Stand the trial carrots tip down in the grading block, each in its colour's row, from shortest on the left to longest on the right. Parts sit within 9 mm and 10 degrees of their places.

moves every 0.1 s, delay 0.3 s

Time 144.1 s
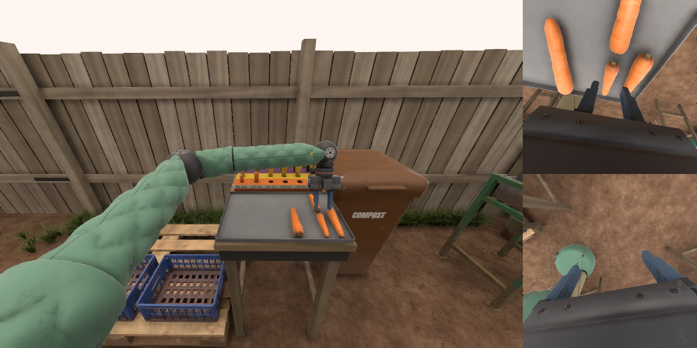C529 R665557281500600500598500479110e659494154 L558612380500594465600499498039e434563374 E512527

L499523500
L499517499
L499510498
L499504499
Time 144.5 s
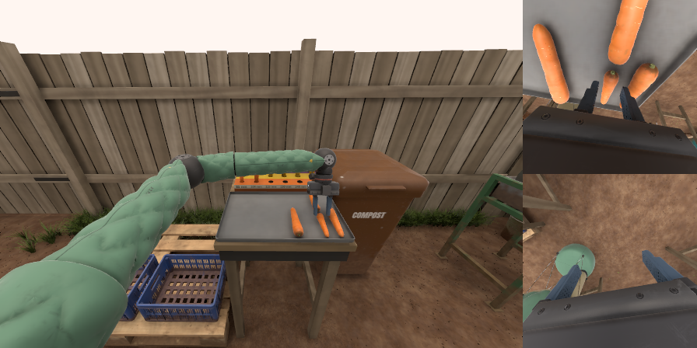C529 R665557281500600500598500479110e659494154 L557620380499593464600501498039e434567374 E512527

hold
hold
L499498499500500500495
hold
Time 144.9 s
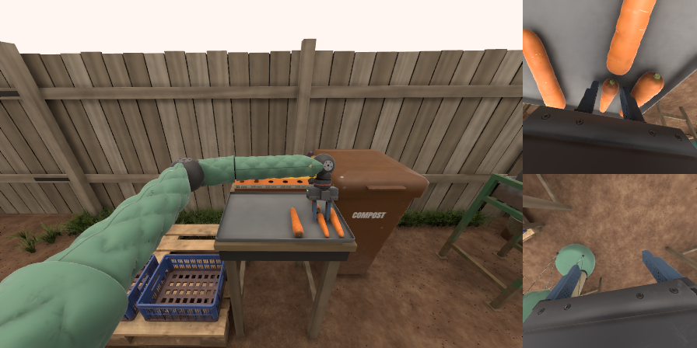C529 R665557281500600500598500479110e659494154 L558625380499593464600500498039e434570374 E512527

L499498499500500499495
hold
L499499499501500500495
hold
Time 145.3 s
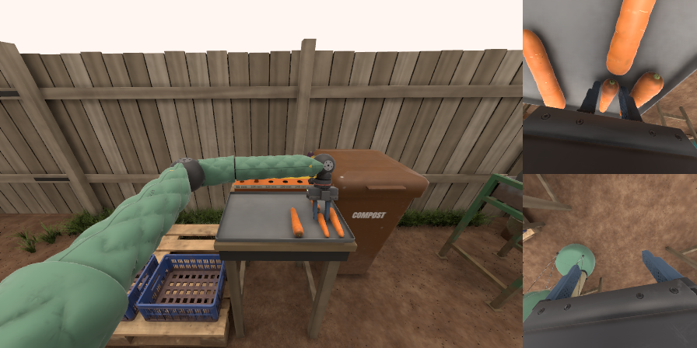C529 R665557281500600500598500479110e659494154 L558625380499593464600501498029e434570374 E512527

L499498499500500500495
hold
L498499500500500500495
hold
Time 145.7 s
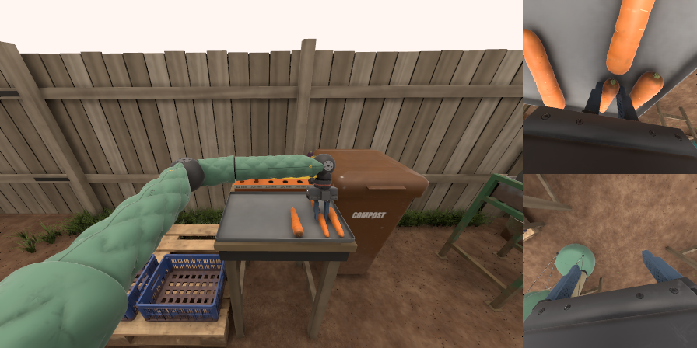C529 R665557281500600500598500479110e659494154 L558625380499593464600500498025e434570374 E512527

hold
hold
L497490502504499500500
L495481506509498501500
